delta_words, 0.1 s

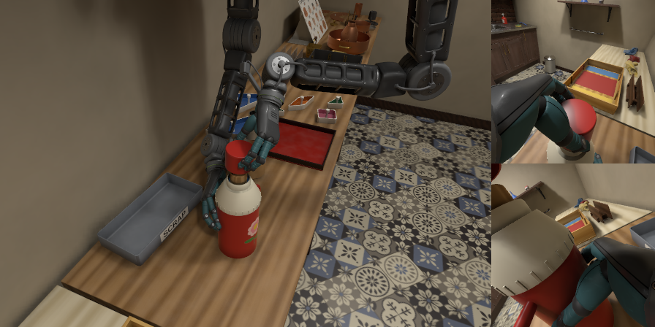R -19 693 635, 63 47 -61, -70 0 -72, 96, tips 15 -15 122, 21 103 125, 4 100 126, -12 97 122. L 0 484 628, -57 80 -21, -35 0 94, 59, tips 16 -7 126, 24 -80 125, 6 -81 125, -10 -42 56. Base. Camera 802, 2 63 78, 100 -3 0

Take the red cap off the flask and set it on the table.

R right 1 tipaway 0 close 10t497550501i500470504m500479500r500492501 L right 13 up 5 away 12 tipnear 1 cw 8 close 15t501458493i498523496m499523493r500499499 B500500500
